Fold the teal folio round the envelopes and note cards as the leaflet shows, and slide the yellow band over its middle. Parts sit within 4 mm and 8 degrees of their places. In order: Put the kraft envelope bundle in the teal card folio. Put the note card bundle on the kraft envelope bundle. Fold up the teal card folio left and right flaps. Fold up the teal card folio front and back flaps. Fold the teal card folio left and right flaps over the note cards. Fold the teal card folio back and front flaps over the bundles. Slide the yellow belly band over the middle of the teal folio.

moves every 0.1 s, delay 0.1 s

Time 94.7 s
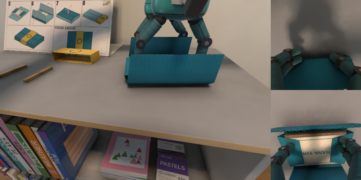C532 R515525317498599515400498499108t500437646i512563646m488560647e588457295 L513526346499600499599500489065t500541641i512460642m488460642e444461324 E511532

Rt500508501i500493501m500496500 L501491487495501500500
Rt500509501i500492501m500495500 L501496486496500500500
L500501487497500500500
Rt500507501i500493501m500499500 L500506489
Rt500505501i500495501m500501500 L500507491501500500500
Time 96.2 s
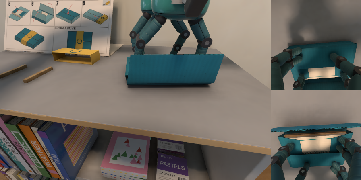C532 R514525317498599515400498499106t500437645i512561646m488559647e589457295 L510525337499600499599500489066t500542641i512459642m488460642e439460324 E511532

L474501500
L473501500
Rt500503500 L474501500
L473501500t500499500
R501505499i500498501 L474501500e476494494
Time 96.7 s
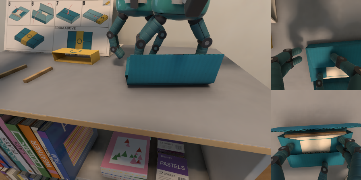C532 R514525317498599515400498499106t500437645i512561646m488559647e589457295 L496525336500600500599500489066t500543641i512459642m488460642e425459322 E511532

R501502499t500503501 L477502500t500498500
R500497499 L481502501
R500488499i500497500m500499500 L487502501
R500478499t500502500 L493503500
R500469498t500499500i500501500m500501500
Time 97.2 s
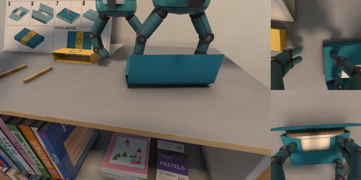C532 R515521317498599514400498499102t500440646i512559647m488559647e589455294 L486526336500600500599500489066t500543641i512459642m488460642e415457319 E511532

R500466496i500502500 Lt500497500
R500471496t500498500
R500480497
R500490499 Lt500496499
R500497500
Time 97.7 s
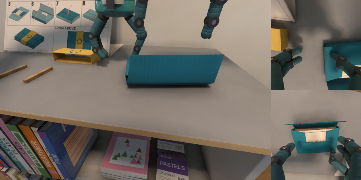C532 R515507315498599514400498499104t500439646i512560647m488560647e590448293 L486526336500600500599500489067t500543641i512459642m488460642e414457319 E511532

hold
Lt500497500
Rt500499501i500505500m500493500
Rt500498501i500503501m500482502
Rt500498501i500503501m500482502
Rt500496500i500504500m500482500
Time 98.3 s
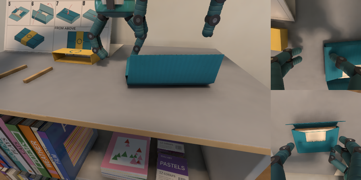C532 R515507315498599514400498499103t500437647i512564647m488550648e590447293 L486526336500600500599500489065t500541640i512459642m488460642e414457319 E511532

Rt500495500i500505500m500482499 Lt500498501
Rt500495499i500506499m500482498
Rt500495499i500506499m500483497
Rt500494499i500506499m500483496
Ri500505499m500484495
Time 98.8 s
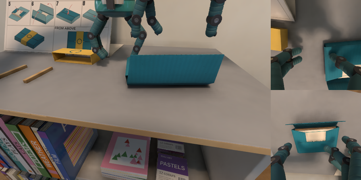C532 R515507315498599514400498499100t500431646i512571647m488524646e590447293 L486526336500600500599500489065t500541641i512459642m488460642e414457319 E511532

Rt500495499i500504499m500484494
Rt500495499m500486495 Lt500499501
Rt500494498m500487496
Rt500494498m500489496
R500500500500499501500t500493497m500490496
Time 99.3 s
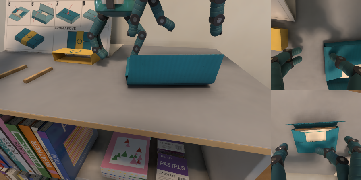C532 R515507315498599514400498499100t500423644i512576646m488504640e590447293 L486526336500600500599500489065t500541641i512459642m488460642e414457319 E511532

R500500498501493502500t500494497 L500503500500500501500t500500501
R500500495503487503500t500494497e509499495
R500500491504479505500 Lt500501500
R500500488505473507500
R500501487506470508500
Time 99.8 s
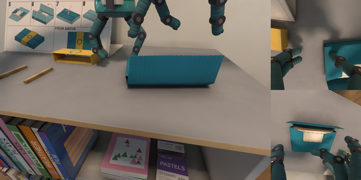C532 R514507312488598517404493474105t500413640i512576646m488495636e594448291 L486526336500600500599500488065t500541641i512459642m488460642e414457319 E511532

R499500487507469507500
R499500488506470507500 Lt500501500
R500500488506470508500
R500500488506469508500e521509484 Lt500501500
R499500488506469507500e518508486
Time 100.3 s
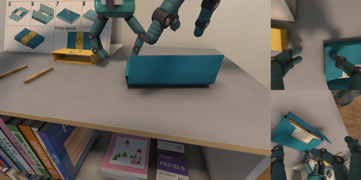C532 R514507305465592515435488425105t500413640i512576646m488495636e607454283 L486526336500600500599500488065t500542641i512459642m488460642e414457319 E511532

R499501488506470507500e515508487 Lt500502501
R499501488506470508500
R500504489506472507500
R500510491505477506500
R499522494503485503500
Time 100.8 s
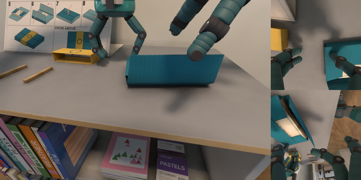C532 R513508298449586502484493401105t500413640i512576646m488495636e615459276 L485526336500600500599500489065t500542641i512459642m488460642e414457319 E511532

R499530498501494501500
R500529504500498501500
R500522511
R500511519
R499502526
